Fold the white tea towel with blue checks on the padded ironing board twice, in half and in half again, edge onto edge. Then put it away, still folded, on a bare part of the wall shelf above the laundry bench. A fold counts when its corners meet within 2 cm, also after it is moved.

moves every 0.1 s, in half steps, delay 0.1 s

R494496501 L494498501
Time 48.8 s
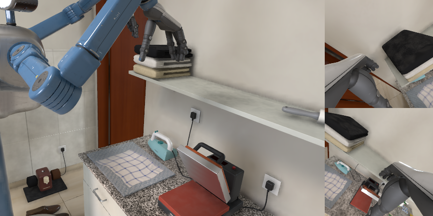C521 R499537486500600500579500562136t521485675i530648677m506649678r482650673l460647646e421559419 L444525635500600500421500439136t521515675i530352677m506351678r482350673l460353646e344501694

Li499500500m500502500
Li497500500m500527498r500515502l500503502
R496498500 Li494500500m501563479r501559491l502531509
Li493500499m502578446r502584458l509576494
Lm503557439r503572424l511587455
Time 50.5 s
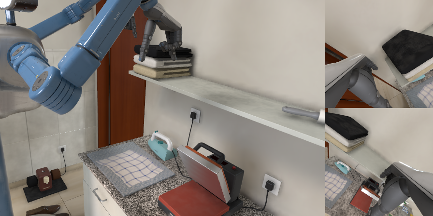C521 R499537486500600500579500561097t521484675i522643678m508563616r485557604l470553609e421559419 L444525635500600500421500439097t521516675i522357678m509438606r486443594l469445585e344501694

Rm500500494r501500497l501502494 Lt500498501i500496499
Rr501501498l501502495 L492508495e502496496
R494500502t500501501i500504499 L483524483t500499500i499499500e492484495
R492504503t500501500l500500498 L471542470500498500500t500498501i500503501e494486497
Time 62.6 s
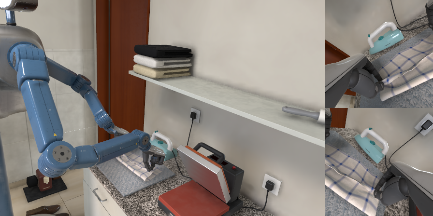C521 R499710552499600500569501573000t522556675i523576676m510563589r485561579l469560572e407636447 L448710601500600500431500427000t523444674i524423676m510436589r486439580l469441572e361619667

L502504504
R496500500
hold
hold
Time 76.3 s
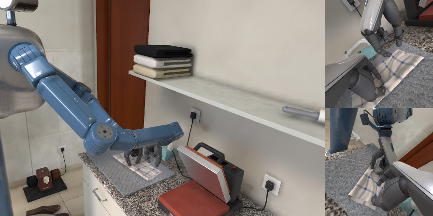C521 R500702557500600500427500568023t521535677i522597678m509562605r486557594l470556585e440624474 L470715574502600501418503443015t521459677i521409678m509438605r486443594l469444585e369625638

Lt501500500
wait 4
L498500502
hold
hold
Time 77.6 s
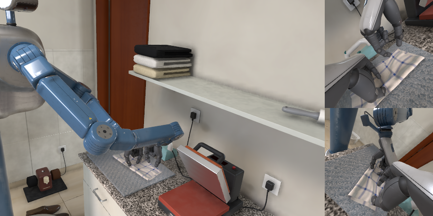C521 R500702557500600500427500568023t521535677i522597678m509562605r486557594l470556585e440624474 L471715575502600501418503443019t521463676i522406678m509438605r486443594l469444585e369625638

L500500504t501506500i499496500
hold
L498502502
Li500499500
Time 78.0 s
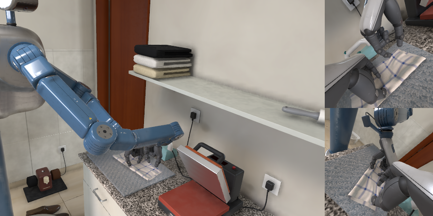C521 R500702557500600500427500568023t521535677i522597678m509562605r486557594l470556585e440624474 L472715575502600501418503443025t521466676i521402678m509438605r486443594l469444585e369625638

Lt501503501
hold
L496498500t500500501
L496494500502500498500t500497500i500504500r500500499l501500499
L496492498504500496500t500492498i501509498m500500496r500499496l501500497
L498492500t501485497i502515497m500501495r500500496l501499496
Lt500499500i499500500m499500501r500500501l500500501
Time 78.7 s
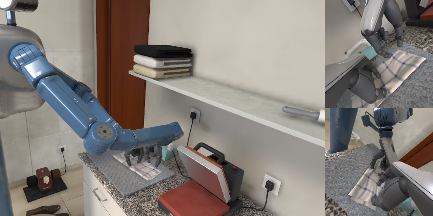C521 R500702557500600500427500568023t521535677i522597678m509562605r486557594l470556585e440624474 L472714575503600502418504443021t522464676i522405678m509438604r486443593l470444584e369624638

Lt500501502i499497502
L498496500498500502500t500504501i499496501
L498498502t500502501i500499501
L500500502498500502500t500499500i500501500
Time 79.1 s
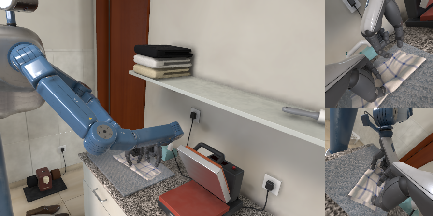C521 R500702557500600500427500568023t521535677i522597678m509562605r486557594l470556585e440624474 L472714575503600502418504443016t522460677i522407678m509439605r486443594l469444584e369624638

L498504502498500502500i499500500
L498502500498500502500
L496502500
hold
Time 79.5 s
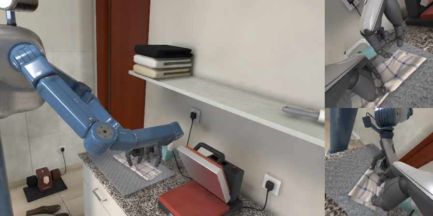C521 R500702557500600500427500568023t521535677i522597678m509562605r486557594l470556585e440624474 L472715575501600501418502443016t522460677i522407678m509439605r486443594l469444584e369624637

hold
hold
hold
L498502500498500502500
hold
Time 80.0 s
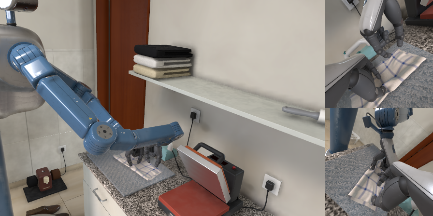C521 R500702557500600500427500568023t521535677i522597678m509562605r486557594l470556585e440624474 L472715575501600501418501443015t522459677i522407678m509439605r486443594l469444584e369624637

Lt500499500
Lt500502500i500498500
L498502502
L500502504t500504500i500496500
L502502504t499506500i499494500
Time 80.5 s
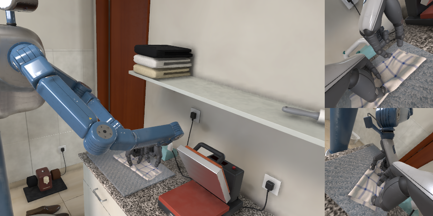C521 R500702557500600500427500568023t521535677i522597678m509562605r486557594l470556585e440624474 L472715576500600500418500443017t521461676i522407678m508438605r486443594l469444584e370624637

L502502504i499494501
L500500504t500507501i499492501
L500500504i499492501
Lt501506501i499492501
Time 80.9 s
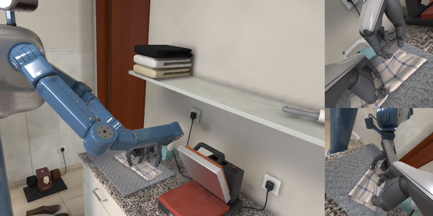C521 R500702557500600500427500568023t521535677i522597678m509562605r486557594l470556585e440624474 L473715576500600500418500443025t521466677i522402678m508438605r486443594l469444584e370624637

hold
Li499495500
Lt501503500
L496498502500502500500i499496500
L496488502t501502500i499496500
L496472502502504500500t500495500i500504500m500500499r500500499l501500499
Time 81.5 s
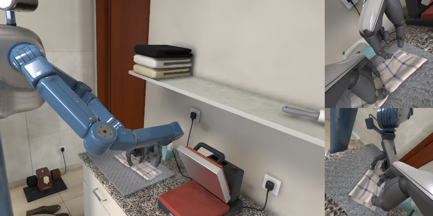C521 R500702557500600500427500568023t521535677i522597678m509562605r486557594l470556585e440624474 L473715576500600500417500444028t521468677i521398678m508438605r486443594l469444584e370623637

L496450500502506498500t500487498i501512498m500500496r500500496l501499497
L485438509500508498500t501481496i502519496m500500495l501499496
L458440530500508500500t500503500i500500501m500500502r500500501l500500501
L436452550500508500500t499509502i499494502m500500503e473492587
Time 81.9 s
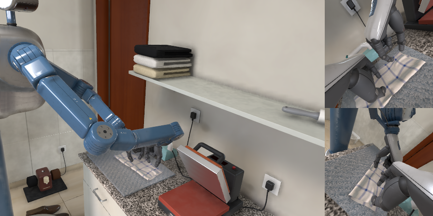C521 R501702557500600500427499568023t521535677i522597678m509562605r486557594l470556585e440624474 L472707577501600501415502447013t522457675i522407676m509438601r486443591l470444582e371620643

L421470561500510502500e460500594
L415484565498510504500m500499502e456498594
L413488566500508504500e468470595
R496500498t500498500i500502500 L413490564500508504500t500499500e470458593
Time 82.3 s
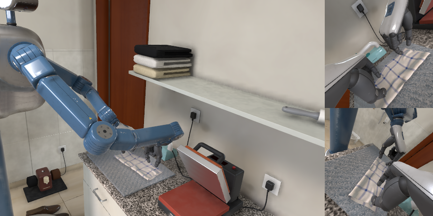C521 R500702557500600500427500568023t521535677i522597678m509562605r486557594l470556585e440624474 L458699588502600501412502452024t521466677i522402678m509438604r486443593l470444584e363619664

R492506497 L413488564500508504500
R488512495t500497500i499503500 L411490566498508504500i500501500
R483514493i499503500 L411488566498508504500
R483518493 L411490568500508504500
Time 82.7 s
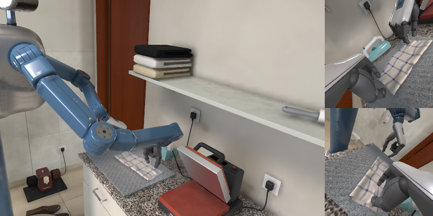C521 R499704556500600500427499568026t521533677i522599678m509562605r486557594l470556585e439625474 L441697601502600501410502457024t521465677i522401678m509438605r486443593l470444584e354612683

R488522495 L413488568500508504500
R494524499 L413490566500508504500
R498524500 L413490566498508504500e424480569
R498522500 L415490563498506504500i499501500
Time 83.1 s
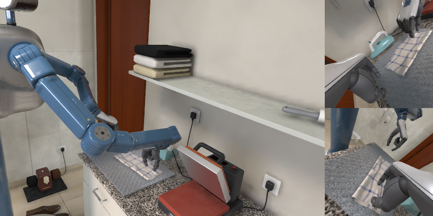C521 R498708555500600500427500568028t521532677i521601678m509562605r486557594l470556585e438626473 L423695615502600501407502463024t521465677i522401678m509438605r486443593l470444584e340607700

R498520500 L421490559500506504500
R496516500 L432490550500506502500
R496512500 L447494539500504502500i500501500
R498508498 L462496527500504502500
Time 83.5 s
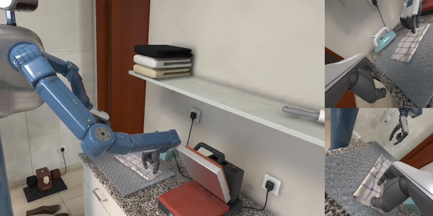C521 R498713556500600500427499568028t521532677i521601678m509562605r486557594l470556585e437628475 L408692627501600500406501467024t521465677i521402678m509438605r486443593l470444584e324603712

L481498512
Rt500499500 L492498505500500502500
hold
hold
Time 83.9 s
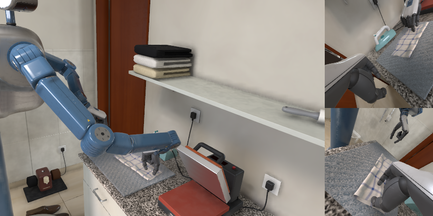C521 R498714555500600500427500568027t521533677i521601678m509562605r486557594l470556585e437628476 L403692630500600500405500469024t521465677i521402678m509438605r486443593l470444584e319601715

R496500500t500498500
hold
R496502500t500497500
hold
R496502500
hold
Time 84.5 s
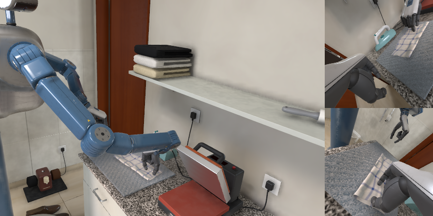C521 R498715556500600500427500568028t521532676i521601678m509562605r486557594l470556585e437629476 L403692630500600500405500468024t521465677i521402678m509438605r486443593l470444584e319601715

Rt500497501
Rt500502500i500497500m500500499r500500499l500500499
Rt500506499i501494499m500500495r500500496l500500496
Rl501500496
Rt500504500m500500495r500500496l501501496
R496502500t500501500i499500500m500500495r500500496l501501496
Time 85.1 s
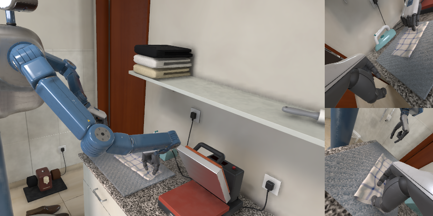C521 R498715555500600500427500568021t521536675i522596677m509562600r486557590l470556580e437629476 L403692630500600500405500468024t521465677i521402678m509438605r486443593l470444584e319601715

Rr500501496l500501497
Rt500505500i500496500m500501497l500501497
R496502500500502502500t501506499i501495499m500501497r500501497l500501497
Rt501512498i502489498m500501497r499501497
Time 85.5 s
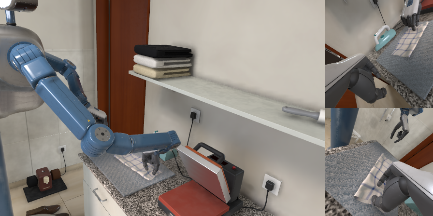C521 R498715555500600500427500568020t521538676i522595677m509562596r486558586l470557577e437629476 L403692630500600500405500468024t521465677i521402678m509438605r486443593l470444584e319601715

R496504500t501514497i501487497m500501496r499501496l500501497
Rt501513497i501488497m500501496
Rt501509498i501491498r500501497l500501498
Rt501506499m500501498r500502498
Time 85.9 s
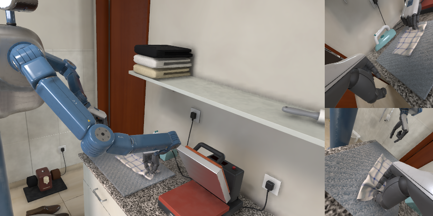C521 R498715555500600500428500569000t522552673i523581674m509563591r486558582l469559574e437629476 L403692630500600500405500468024t521465677i521402678m509438605r486443593l470444584e319601715

R496500500t500504500i500496500r500502498l500501499
R496502500t500504500i500496500
Rt500505499i500495499r500501499
R496504500502500502500
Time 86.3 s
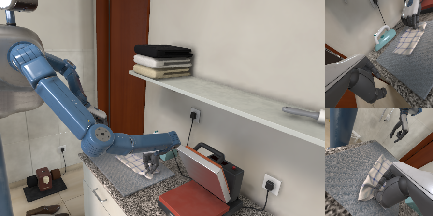C521 R498715555499600500428500569000t523555673i524578674m509564589r486560580l469560573e437629476 L403692630500600500405500468024t521465677i521402678m509438605r486443593l470444584e319601715

R496504500t500505499i501494499
Rt500507498i501493498
Ri501492498
Rt500508498i501492497
R496502500
Rt500509498i501491497
hold
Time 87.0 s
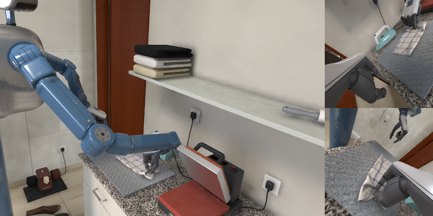C521 R498715555499600501428499569000t523556674i523578675m509564589r486561580l469560573e437629476 L403692630500600500405500468024t521465677i521402678m509438605r486443593l470444584e319601715

hold
Rt501509497i502490497
hold
hold
R496504500502500502500t500510497i501489496
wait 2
R494502501
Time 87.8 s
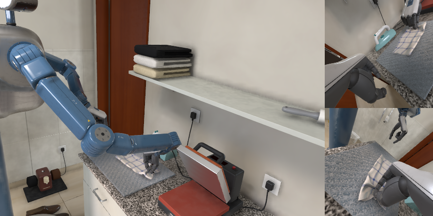C521 R498715555498600502428497569000t523556674i523578676m509564589r486561580l469560573e437629476 L403692630500600500405500468024t521465677i521402678m509438605r486443593l470444584e319601715

R492496503t500509497i501490497
R491486507i501491497
R485468511498500498500t500508498i501492498
R479452516
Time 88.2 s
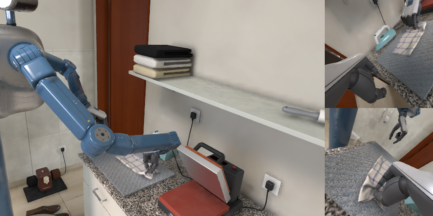C521 R497714556498600502428497569000t522556674i523577676m509564589r486561580l469560573e437629476 L403692630500600500405500468024t521465677i521402678m509438605r486443593l470444584e319601715

R470444525
R463442531500500500500i501492497
R457448538
R454458544500500500500
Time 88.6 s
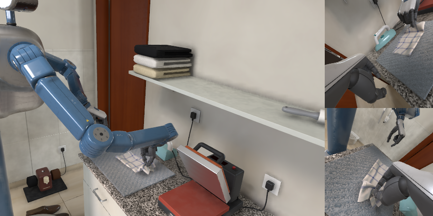C521 R492704561500600500428499569000t522556675i523577676m509564589r486561580l469560573e437627472 L403692630500600500405500468024t521465677i521402678m509438605r486443593l470444584e319601715

R448470549
R444480551
R442494553
R442506553
